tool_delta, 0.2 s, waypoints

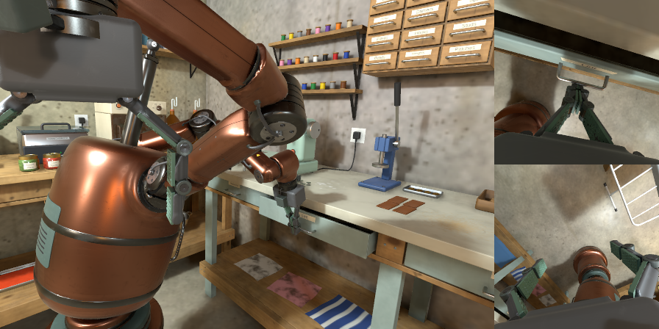R -140 117 234, 0 100 0, -90 0 -43, 138. L 187 417 909, 24 94 23, 68 1 -73, 0. Camera 1200, 1 20 98, 100 -4 0

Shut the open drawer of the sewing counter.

R500500500 L544499515500501500500
